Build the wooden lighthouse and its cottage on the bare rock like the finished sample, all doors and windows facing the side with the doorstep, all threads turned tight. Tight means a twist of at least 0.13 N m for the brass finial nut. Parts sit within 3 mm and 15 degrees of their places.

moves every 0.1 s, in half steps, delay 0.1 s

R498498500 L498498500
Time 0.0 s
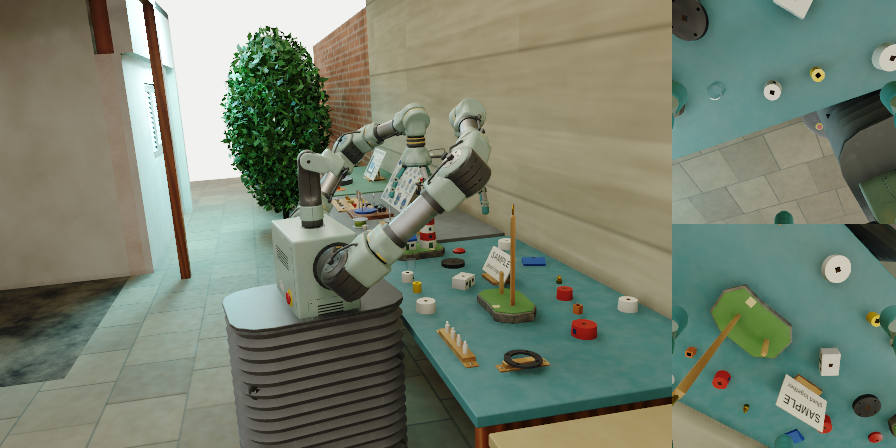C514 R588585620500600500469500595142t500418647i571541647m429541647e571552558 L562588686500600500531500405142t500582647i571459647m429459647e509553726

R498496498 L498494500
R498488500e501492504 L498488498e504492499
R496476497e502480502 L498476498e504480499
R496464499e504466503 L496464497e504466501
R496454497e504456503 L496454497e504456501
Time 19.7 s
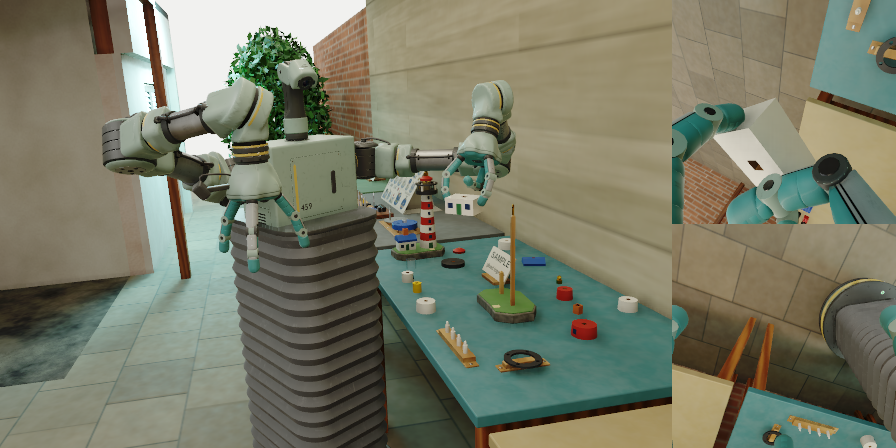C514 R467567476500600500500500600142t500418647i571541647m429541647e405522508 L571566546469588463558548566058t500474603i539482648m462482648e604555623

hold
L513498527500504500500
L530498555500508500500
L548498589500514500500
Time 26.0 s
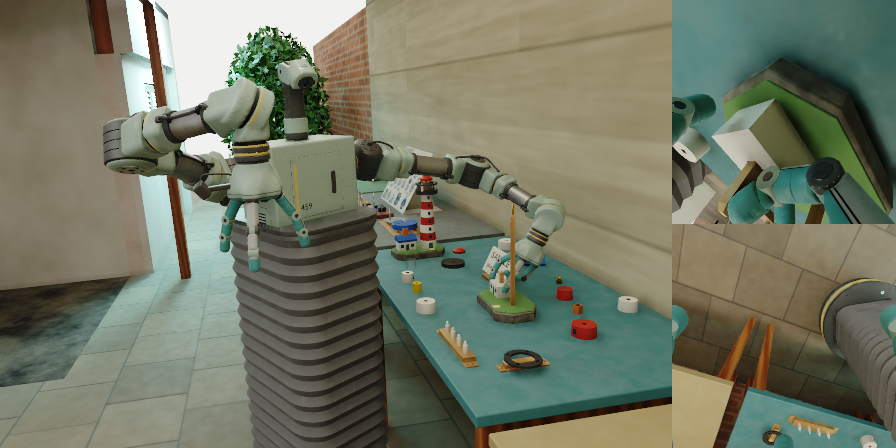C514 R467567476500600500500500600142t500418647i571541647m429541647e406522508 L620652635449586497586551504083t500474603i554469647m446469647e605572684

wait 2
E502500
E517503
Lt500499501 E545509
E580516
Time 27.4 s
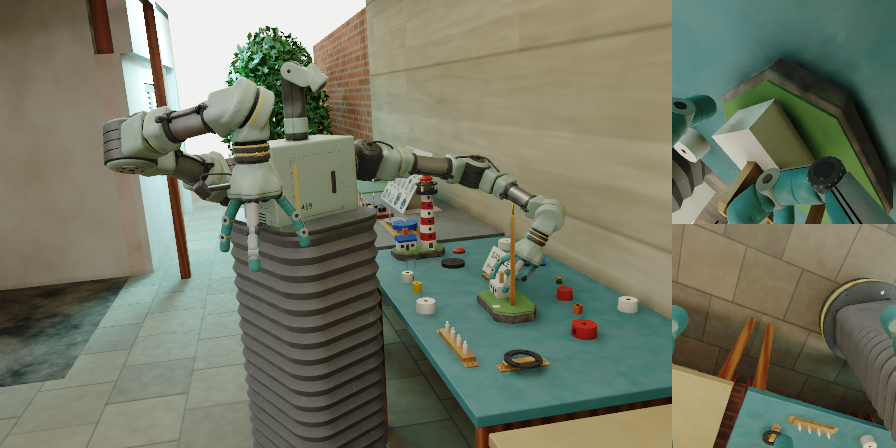C514 R467567476500600500500500600142t500418647i571541647m429541647e406522508 L620652635449586497586551504084t500474602i554469647m446469647e605572684

hold
Lt500500501
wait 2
Lt500500501
L498476500t500499502
L498440500
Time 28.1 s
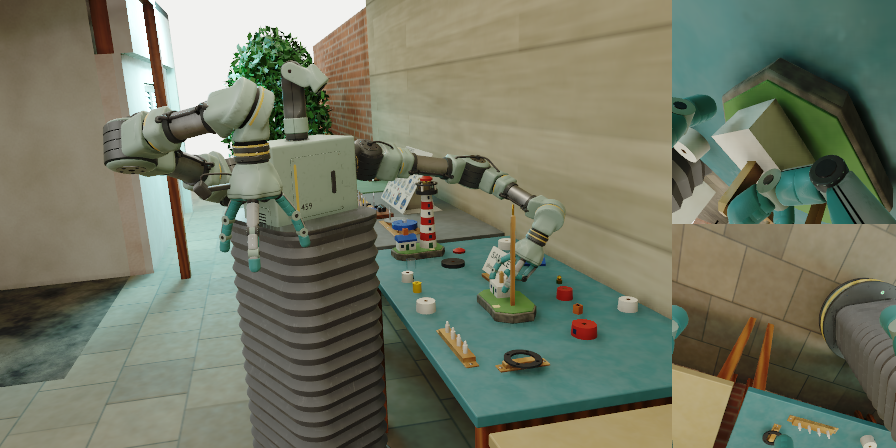C514 R467567476500600500500500600142t500418647i571541647m429541647e406522508 L619651635449586497586551504084t500474604i554469647m446469647e605572684

L500400502
L501372506500504500500t500501498
L508374519500512500500
L520398538500524498500t500501498
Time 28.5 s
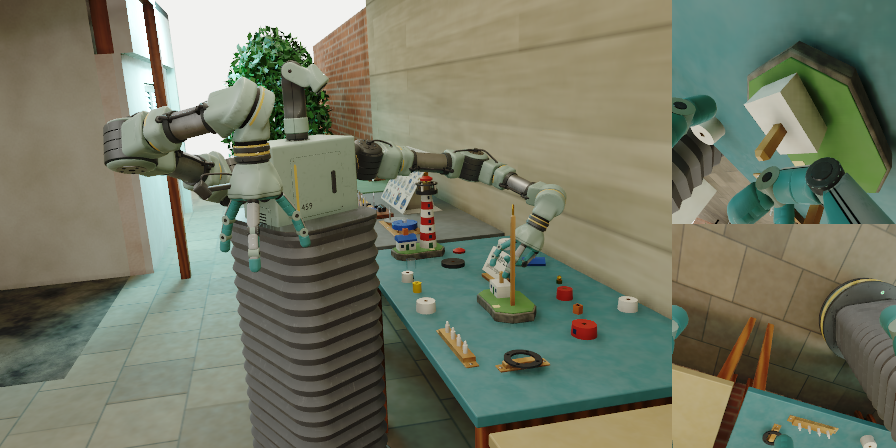C514 R467567476500600500500500600142t500418647i571541647m429541647e406522508 L620635635450586498586550503084t500474604i554469647m446469647e604564688

L532434559502538496500t500500499
L544464574502548496500
L549484585500554496500
L551496589500558496500
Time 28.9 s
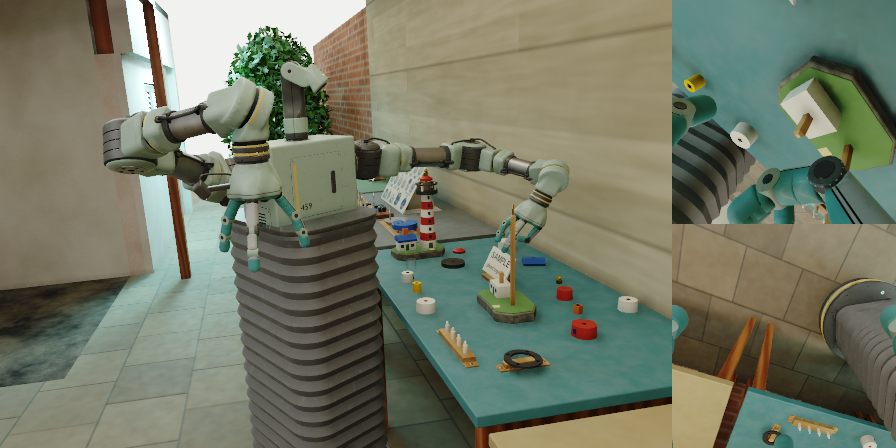C514 R467567476500600500500500600142t500418647i571541647m429541647e406522508 L626624646453588509586548484084t500474602i554469647m446469647e604560689

L552502591497560494500t500500501
L552504591497560494500
L552508591497560494500t500500502
L551512589497558494500
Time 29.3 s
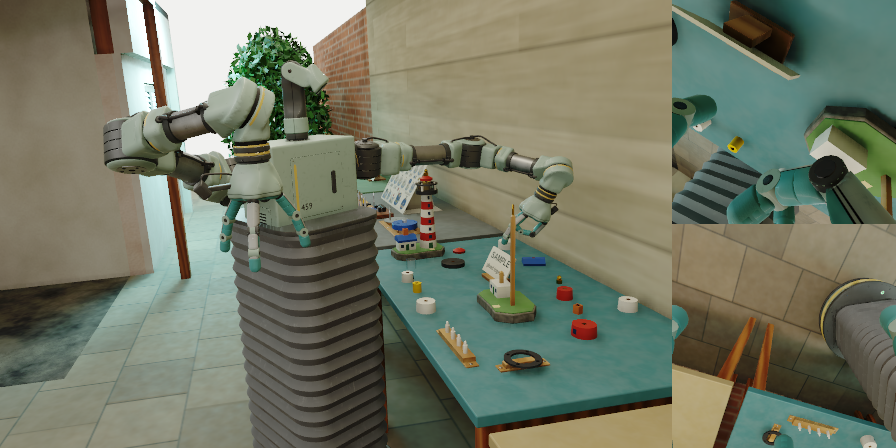C514 R467567476500600500500500600142t500418647i571541647m429541647e406522508 L637625664462589524574545450084t500474604i554469647m446469647e604558691

L549516589497558494500t500500502
L549518589497558494500
L549522589495560494500t500500498
L549526587495560494500t500500497
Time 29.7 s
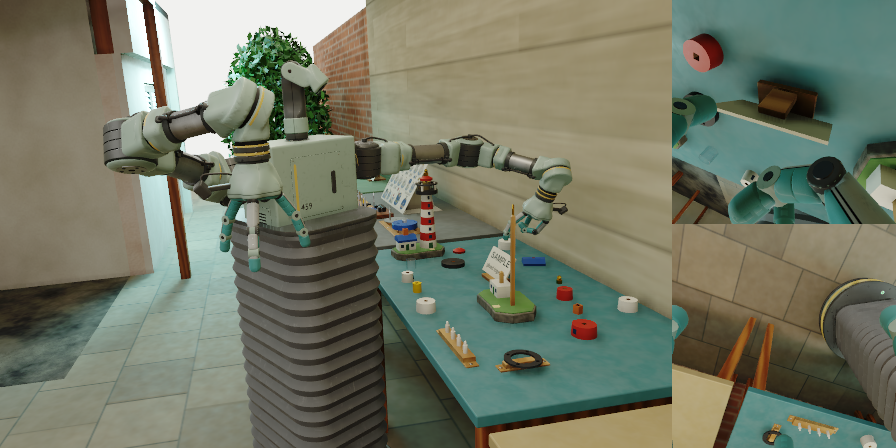C514 R467567476500600500500500600142t500418647i571541647m429541647e406522508 L647628680475591534553542427084t500474605i554469647m446469647e602558695

L547528588496558496500
L547530586496558496500
L547534586494558497500
L547536586494558497500
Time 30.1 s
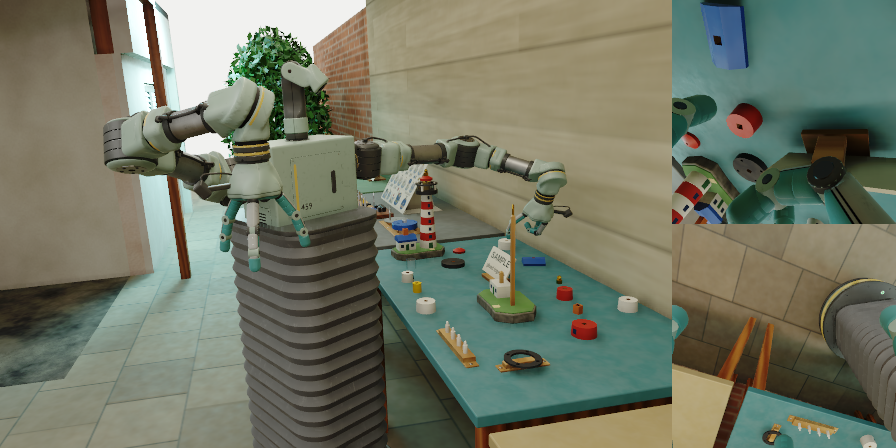C514 R467567476500600500500500600142t500418647i571541647m429541647e406522508 L656634695489592537525539411084t500474602i554469647m446469647e600559699

L547540584494558499500t500500501
L545544582494556499500
L537552569496546498500t500500501
L525562546496532498500t500500501
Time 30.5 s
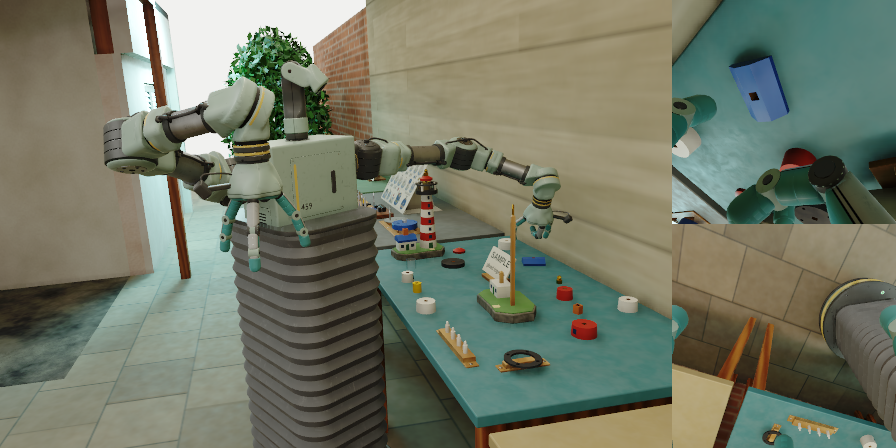C514 R467567476500600500500500600142t500418647i571541647m429541647e406522508 L663642708500594535497535407084t500474603i554469647m446469647e599561701

L512556523498518498500t500500502
L503534510
hold
L496498500t500500498
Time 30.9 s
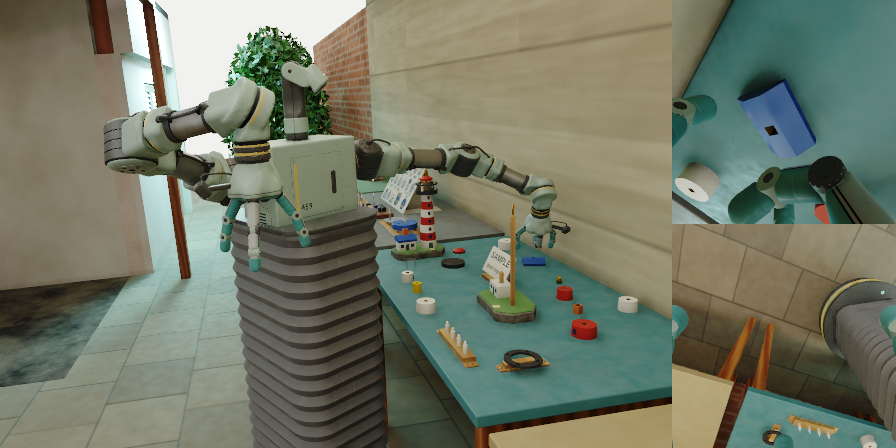C514 R467567476499600500500500600142t500418647i571541647m429541647e406522508 L666651712504594534487534407084t500474605i554469647m446469647e600565698

Lt500500497
hold
hold
hold
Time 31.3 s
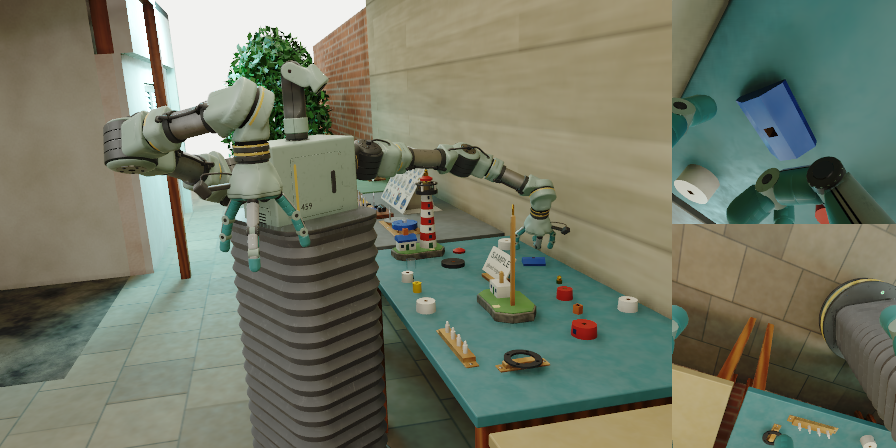C514 R467567476500600500500500600142t500418647i571541647m429541647e406522508 L666651712505594534487534407084t500474602i554469647m446469647e600565698

L498498498
Lt500500501
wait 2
L494514503500506500500t500500502
L492534505500512500500
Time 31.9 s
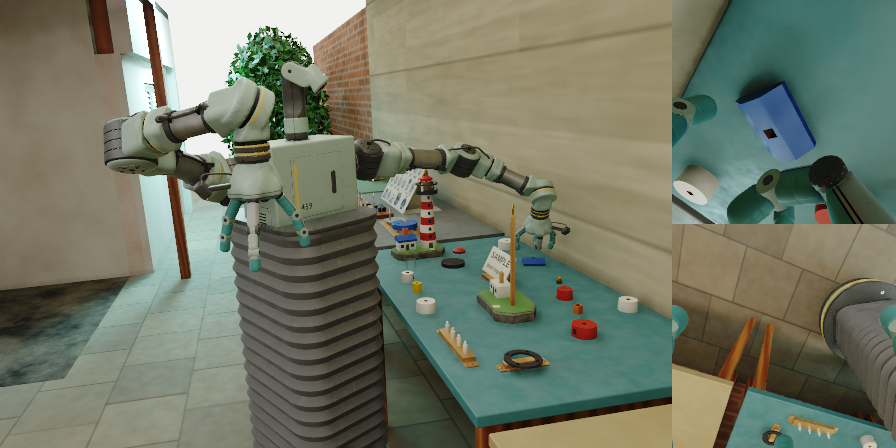C514 R467567476500600500500500600142t500418647i571541647m429541647e406522508 L666651712505594534486534407084t500474604i554469647m446469647e600565698

L492552505500512500500t500500502
L494556503
L496540500t500500498
L496520500t500500497
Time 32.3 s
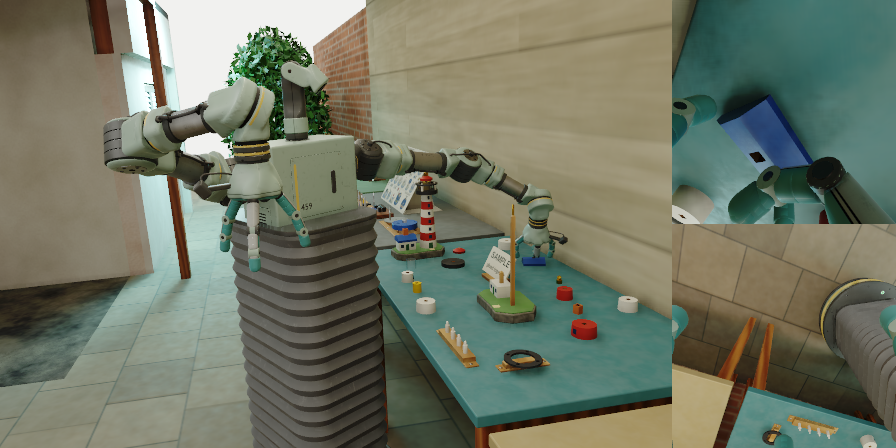C514 R467567476500600500500500600142t500418647i571541647m429541647e406522508 L666661713506594534481534408084t500474604i554469647m446469647e601570695

hold
hold
hold
L498496500i492504500m508505500
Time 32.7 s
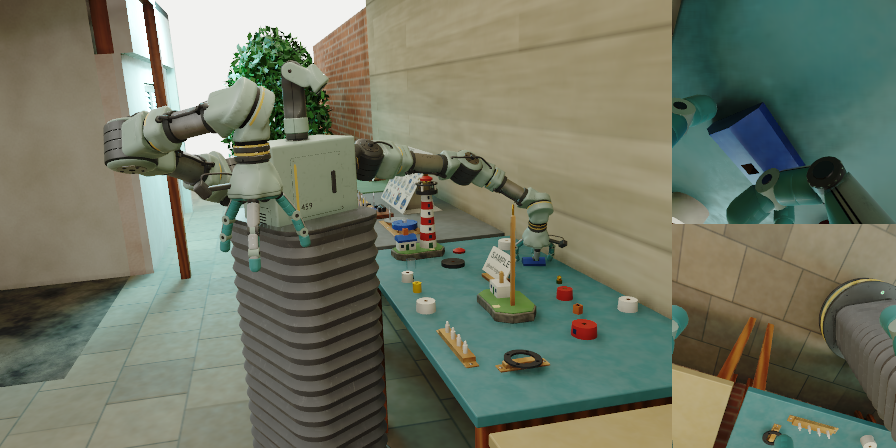C514 R467567476500600500500500600142t500418647i571541647m429541647e406522508 L665662713507594534482534408084t500474602i554470647m446469647e601570695

Lt500500501i481511500m519511500
Li482510500
Lt500500501i484509500m516509500
Lt500500501i483508498m517508498
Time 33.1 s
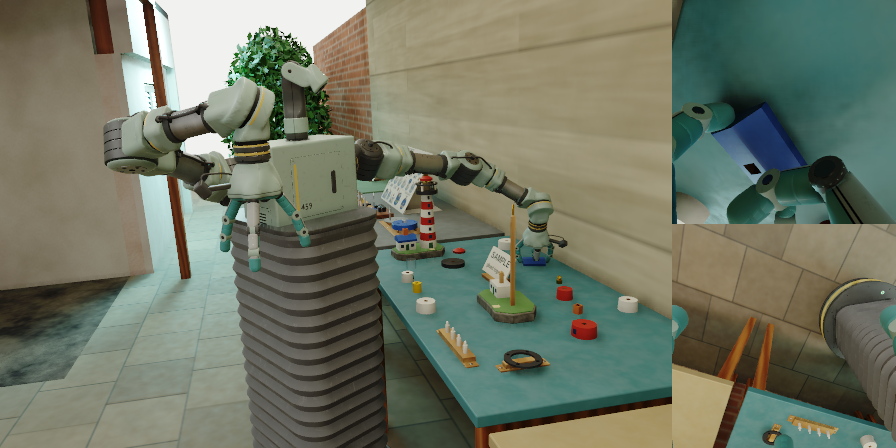C514 R467567476500600500500500600142t500418647i571541647m429541647e406522508 L666662713507594534482534408066t500474603i543478647m457478647e601571695

Lt500500502i482507498m518507498
Li482505498m517505498
Lt500500502
Lt500500502i483503498m517503498
Lt500500502
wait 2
L498468498
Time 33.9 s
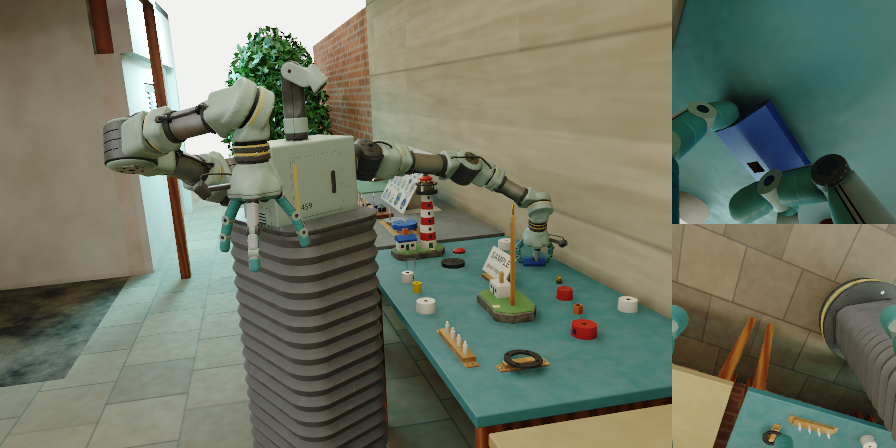C514 R467567476500600500500500600142t500418647i571541647m429541647e406522508 L666661713507594534482535408064t500474607i542480648m458480647e601571695

L496434496
L491396489500490500500
L479380474500480500500
L467392449500464500500
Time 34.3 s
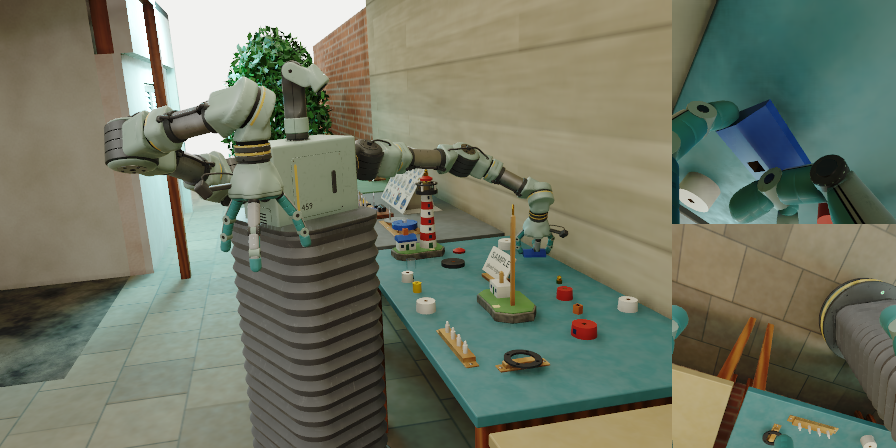C514 R467567476499600500500500600142t500418647i571541647m429541647e406522508 L665647711505594534486534407064t500474607i542480648m458480647e598562702

L457418430500450500500
L451440417500440500500
L449452413500438500500
L447458411500438500500
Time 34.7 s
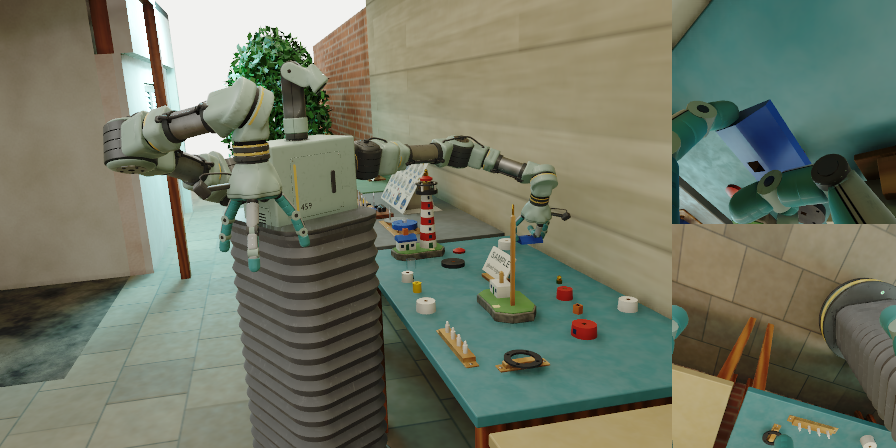C514 R467567476500600500500500600142t500418647i571541647m429541647e406522508 L657635698495594533516534407064t500474607i542480648m458480647e598558703

L445462411500438502500
L445466411500438502500
L444468409500438502500e515494474
L444472407500438500500e516492476
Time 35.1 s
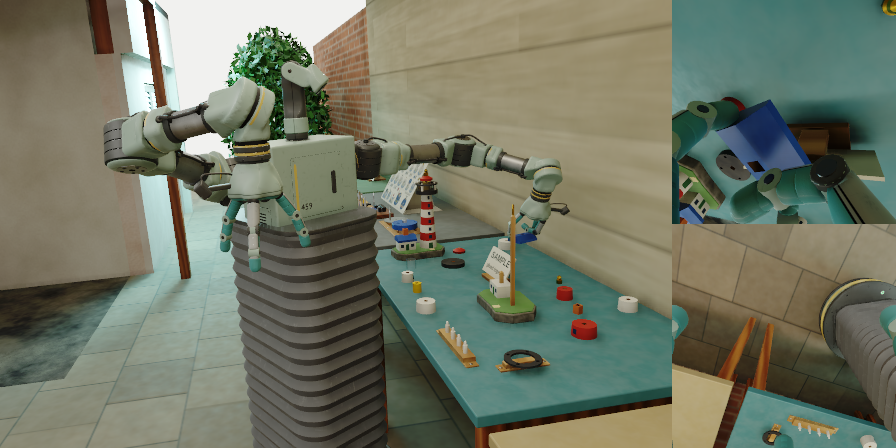C514 R467567476500600500500500600142t500418647i571541647m429541647e406522508 L647630682482594529549534420064t500474607i542480648m458480647e599558701

L442476407500438500500
L442480409500438500500
L442484409500436502500
L442488407498436502500
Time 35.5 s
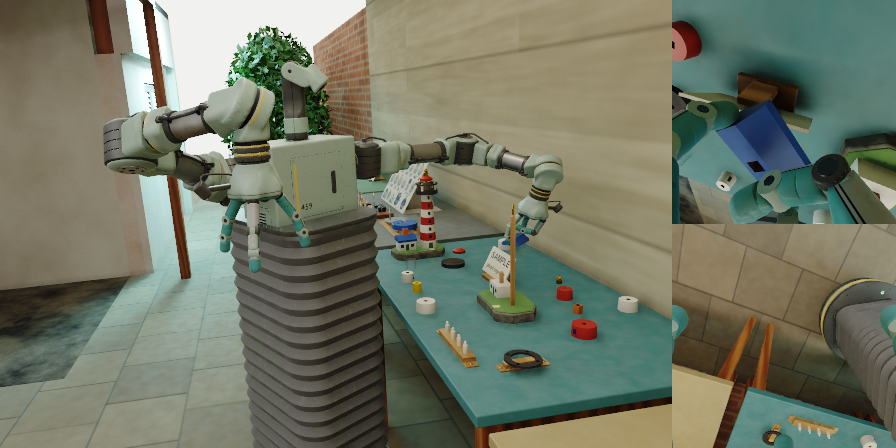C514 R467567476500600500500500600142t500418647i571541647m429541647e406522508 L637626663472594519578534447064t500474608i542480648m458480647e601557698

L440490408498438502500
L440494408498438500500
L440496408500438500500
L442502409500438500500
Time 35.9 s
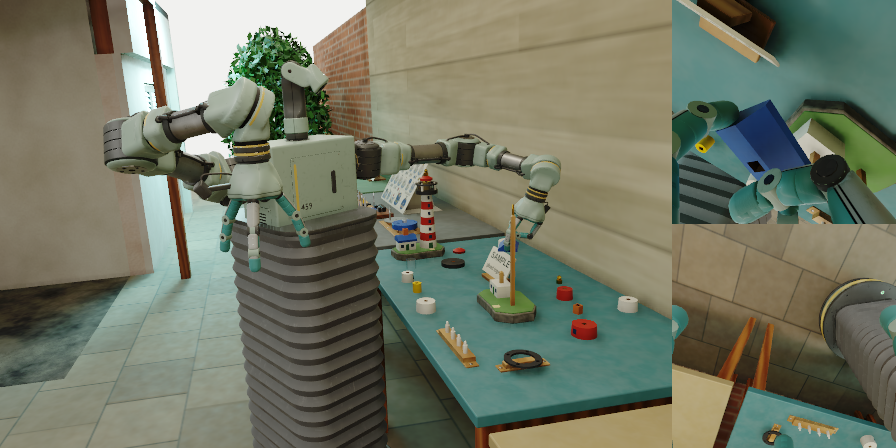C514 R467567476500600500500500600142t500418647i571541647m429541647e406522508 L628626648467594509591534475064t500474607i542480648m458480647e602558696

L447508415500442500500
L457528436498454500500
L472544459498470500500
L484538480498484500500
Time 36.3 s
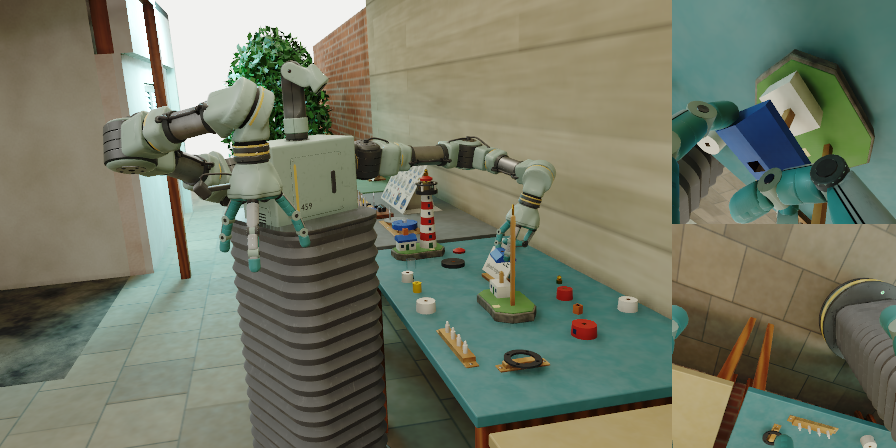C514 R467567476500600500500500600142t500418647i571541647m429541647e406522508 L620630635466594499594534502064t500474608i542480648m458480647e602560694

hold
hold
hold
hold
hold
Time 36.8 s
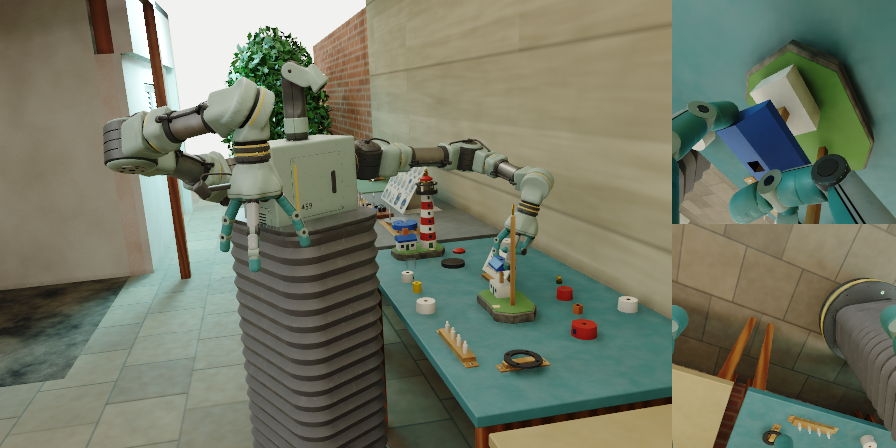C514 R467567476500600500500500600142t500418647i571541647m429541647e406522508 L620633634466594498594534505064t500474607i542480648m458480647e602561694

L498498502
hold
L498500504
hold
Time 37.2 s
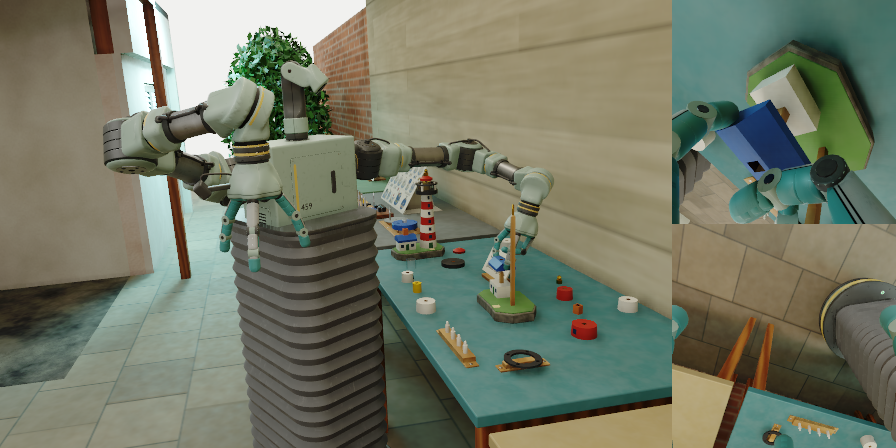C514 R467567476500600500500500600142t500418647i571541647m429541647e406522508 L620633634466594498594534505064t500474607i542480648m458480647e602561694

hold
hold
hold
L498510502500500502500
L498522504500498504500
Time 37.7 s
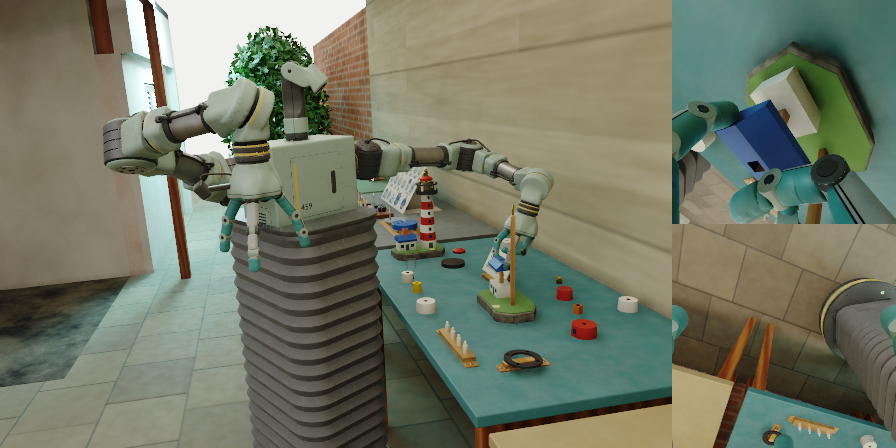C514 R467567476500600500500500600142t500418647i571541647m429541647e406522508 L620634635466594498594534505064t500474608i542480648m458480647e602561694

L498536504
L500540504500500502500
L498544502
L498544502
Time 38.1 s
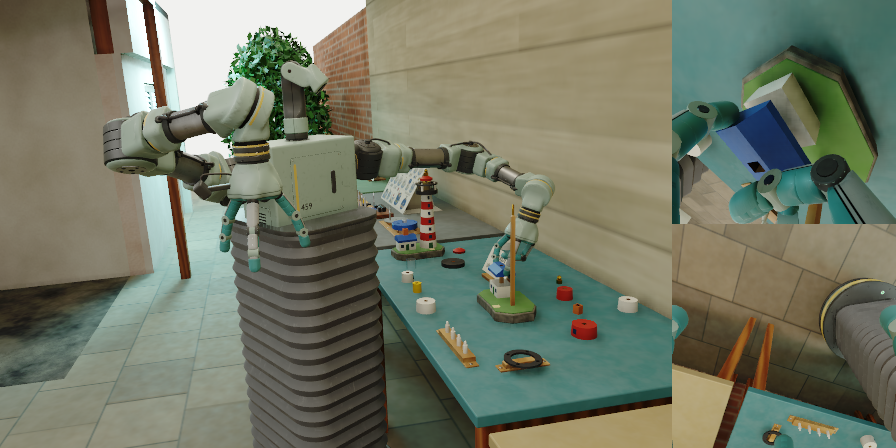C514 R467567476500600500500500600142t500418647i571541647m429541647e406522508 L620640635464593498593536505064t500474607i542480648m457480648e603564692

L498532502
hold
hold
hold
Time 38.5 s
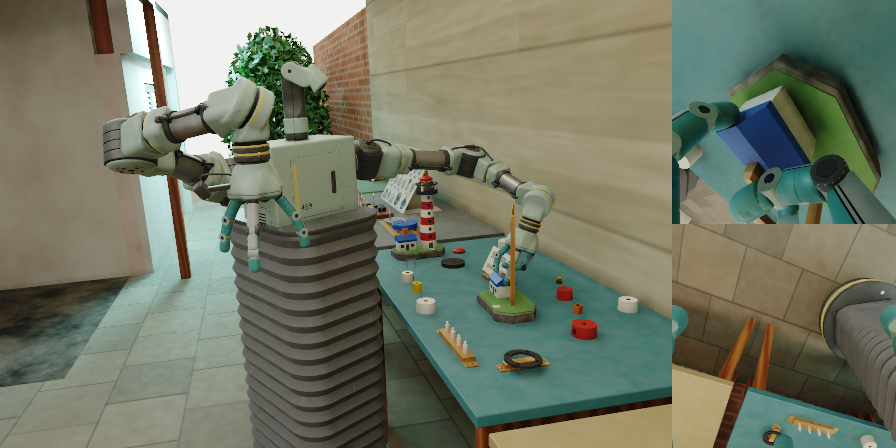C514 R467567476500600500500500600142t500418647i571541647m429541647e406522508 L620645635464593498593536505064t500474607i542480648m457480648e603565691

Li510494500m491495500
L498498502i518489499m484491499
Li519489498m481489498
Li511493498m489493498
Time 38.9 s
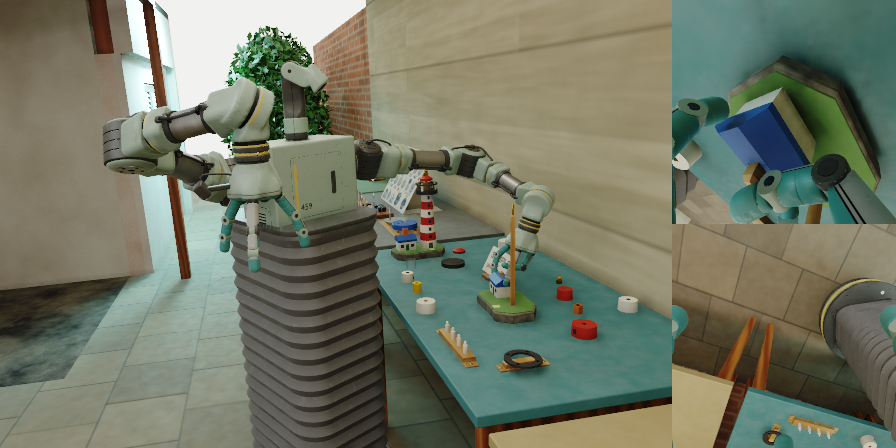C514 R467567476500600500500500600142t500418647i571541647m429541647e406522508 L620645635464593498593536505085t500474608i555471647m444472647e603565691

Li498499499m502499499
Li493502500m508501500
Lt500500496i493502500m508501500
Li495501500
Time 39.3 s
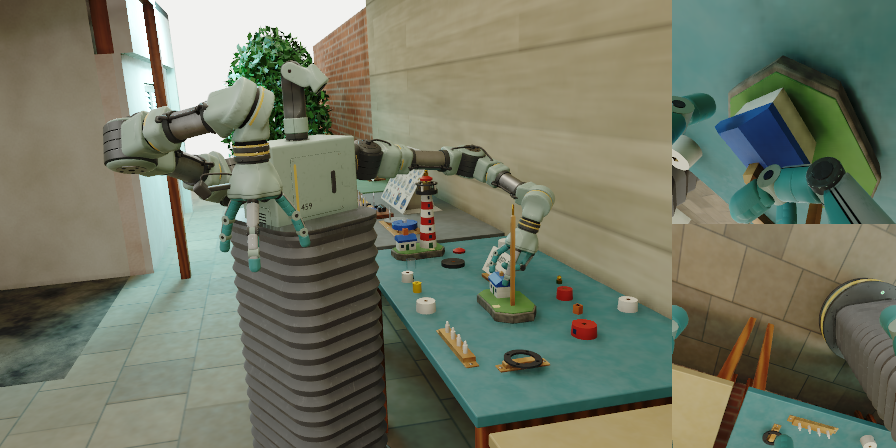C514 R467567476500600500500500600142t500418647i571541647m429541647e406522508 L620645635464593498593536505082t500474607i553471646m447471646e603565691

Lm503500500
Lt500501498
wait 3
Lt500500501
hold
Lt500499501
L498496500t500499502
Lt500499502
hold
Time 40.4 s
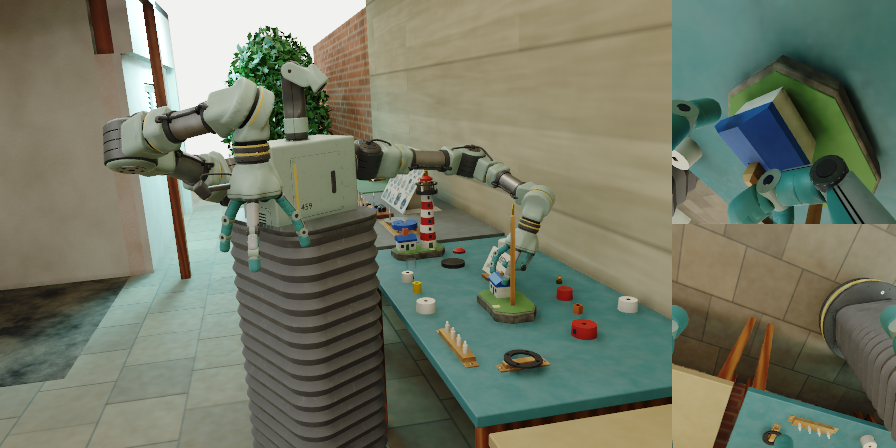C514 R467567476500600500500500600142t500418647i571541647m429541647e406522508 L620645635464593498593536505079t500474605i550471646m450471646e603565691

Lt500500498
Lt500501497
hold
L498478500
L498444500
L505408506500498500500
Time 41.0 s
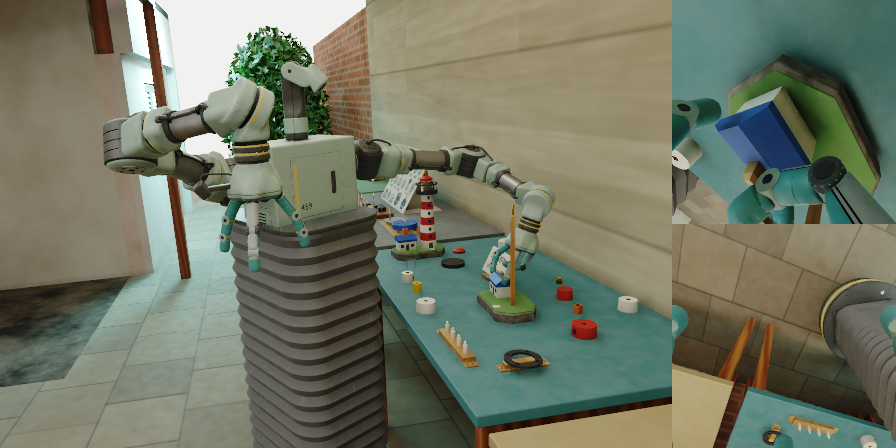C514 R467567476500600500500500600142t500418647i571541647m429541647e406522508 L620643635464593498593536505079t500474602i550471646m450471646e603564692

L516388514500496498500t500500501
L539398530501492494500
L569428549501488490500t500500501
L595460563503484488500t500499501
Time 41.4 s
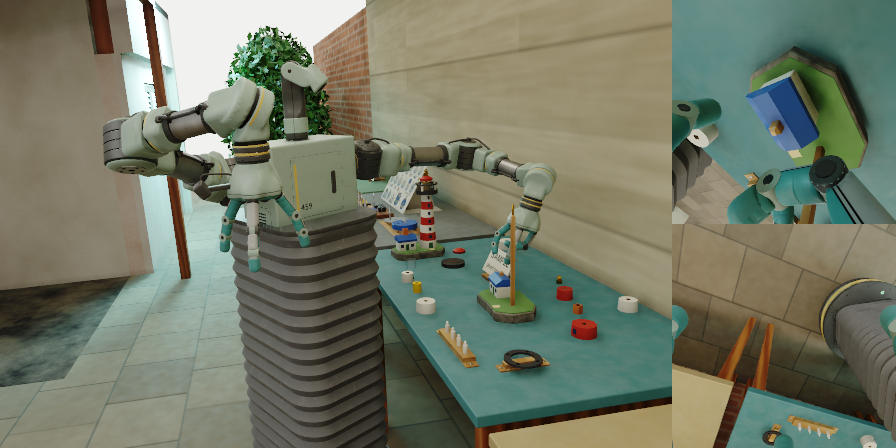C514 R467567476500600500500500600142t500418647i571541647m429541647e406522508 L626625639468595496594533509079t500474603i550471646m450471646e602559696

L611482567503480486500t500499502
L618494556504480483500t500499502
L623504542504478481500t500500501e525500447
L615514508504478481500t500501498
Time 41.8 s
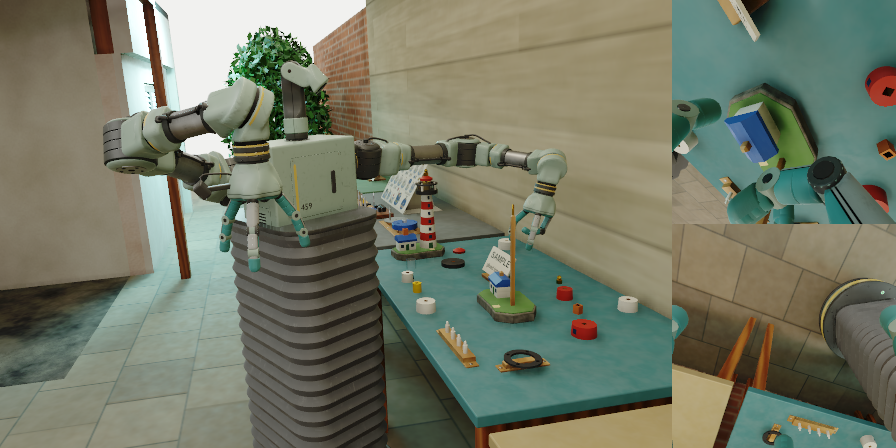C514 R467567476500600500500500600142t500418647i571541647m429541647e406522508 L644623649475597495595526519079t500473606i550471646m450471646e603558693

L599526470506478481500
L573538426506480481500t500501498
L546546397506480481500
L520548377506480481500
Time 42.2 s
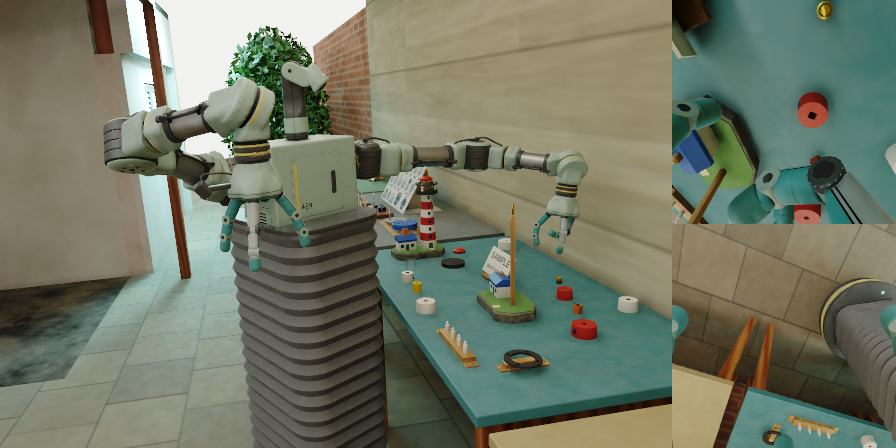C514 R467567476500600500500500600142t500418647i571541647m429541647e406522508 L661628643485599495593516532079t500474603i550471646m450471646e608561676

L501546369506478483500
L491546370506480483500
L483548377507482485500t500499501
L484554399505486487500
